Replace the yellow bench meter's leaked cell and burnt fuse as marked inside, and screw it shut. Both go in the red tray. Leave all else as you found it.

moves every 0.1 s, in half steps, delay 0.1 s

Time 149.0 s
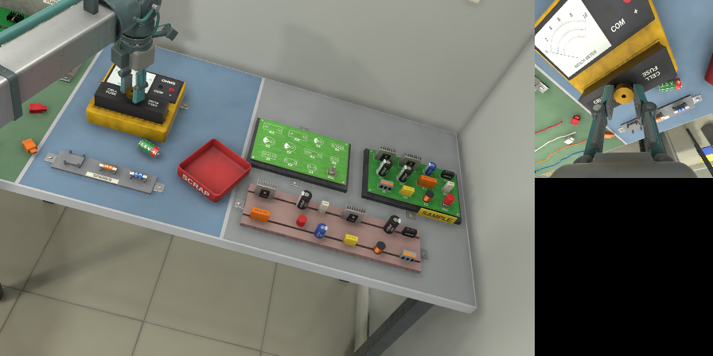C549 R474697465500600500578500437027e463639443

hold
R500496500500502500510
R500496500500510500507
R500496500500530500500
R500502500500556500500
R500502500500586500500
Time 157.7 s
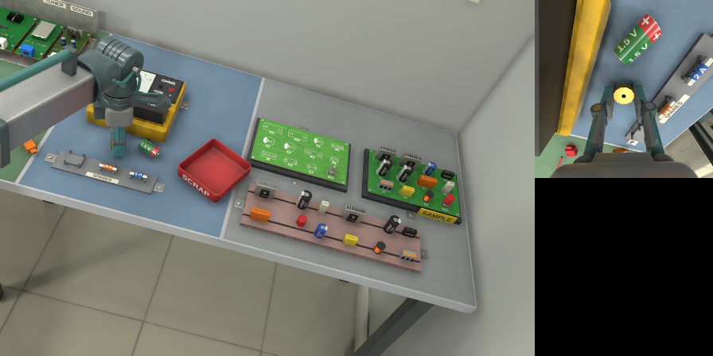C549 R471716442500600500530500405027e459656420

hold
hold
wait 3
R500486500
R500466500500500500526
R500438500500502500500
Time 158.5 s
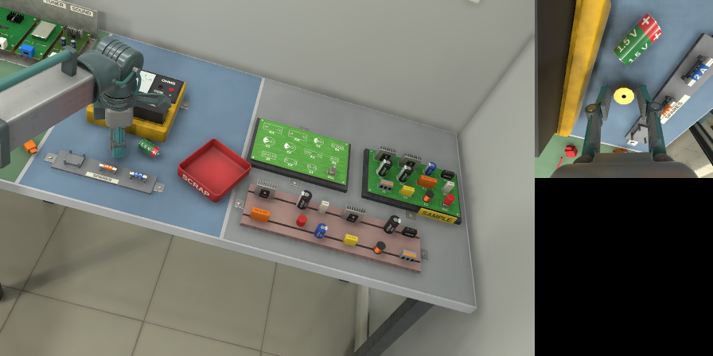C549 R471716442500600500530500405038e459656420

R501414504500506500500
R503398521500522500500
R507394546501536501500
R512420578501548501500
R515456603499552501500
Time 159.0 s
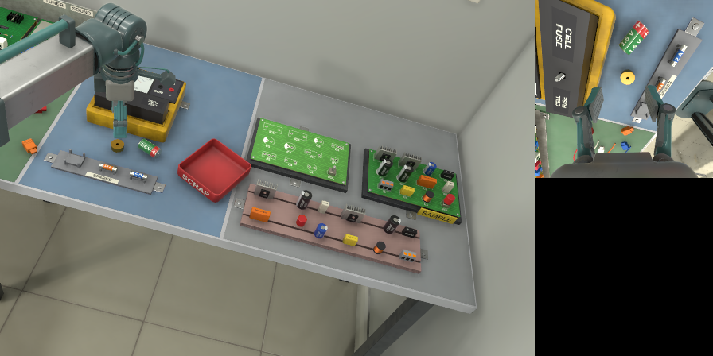C549 R471698445500600500520500402064e459640423

R515504603499548501500
R513538585500540500500
R509554549500524500500
R505554523500512500500
R500542506
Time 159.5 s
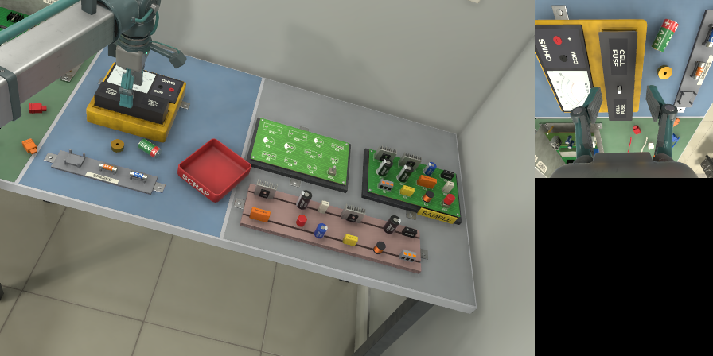C549 R474698464500600500487500401064e463640442

R500530500
R499518499
R500508500501500499476
hold
hold
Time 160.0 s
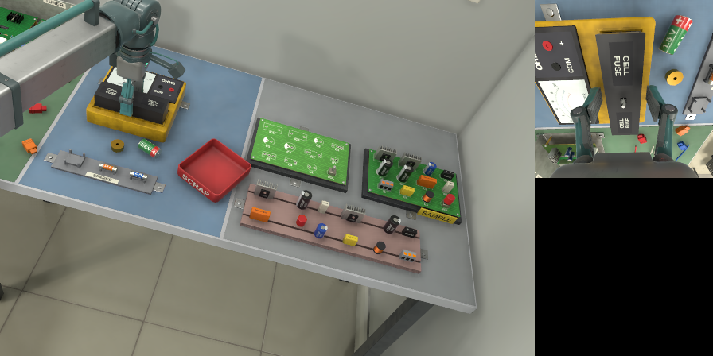C549 R474704465500600500485500401064e463645443

hold
hold
hold
hold
hold
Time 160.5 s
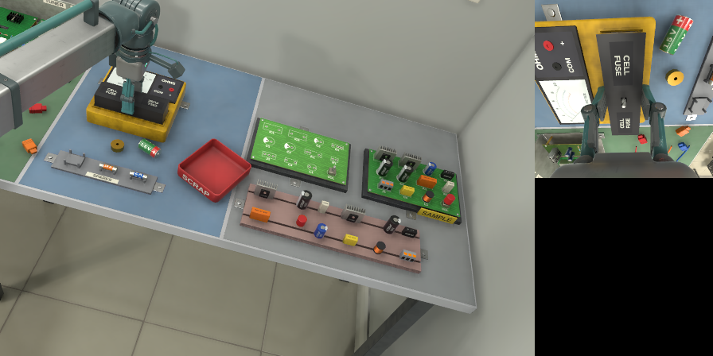C549 R474704465500600500485500401045e463645442

R500500500500500500493
R500500500500500500504
hold
hold
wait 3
R500484500
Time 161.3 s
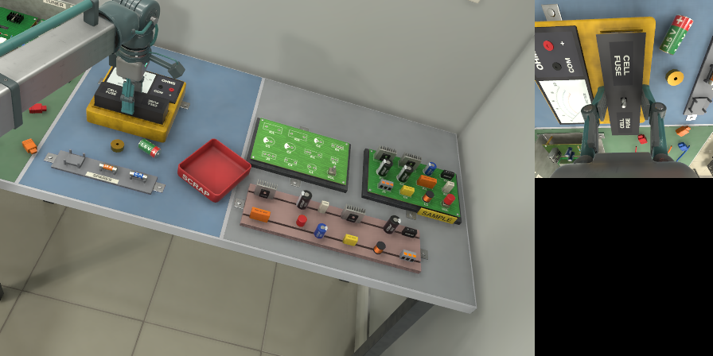C549 R474704465500600500485500401045e463645442

R500468500
R500440500
R501424499
R504422499500502500500
R511434500499508501500
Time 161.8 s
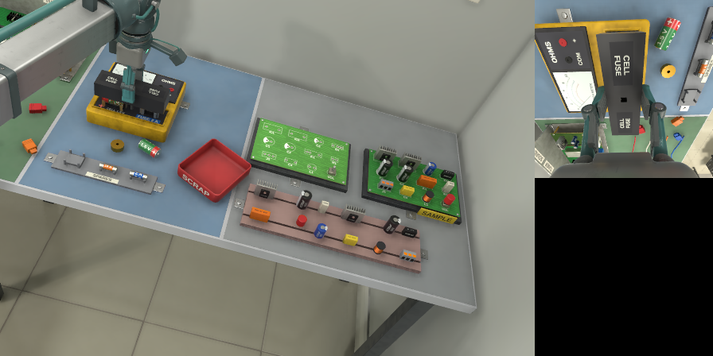C549 R474694465500600500485500401045e463638442

R528460504499530501500
R549482506500558500500
R566502507500588500500
R578512508500608500500
R580518511500620500500
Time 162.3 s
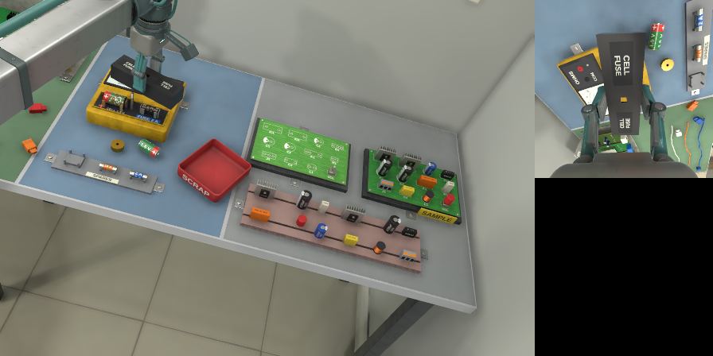C549 R483687466500600500449500414045e470630444

R583522511500624500500
R582524509501626499500
R582524509501626499500
R579526509500626500500
R577528510500622500500
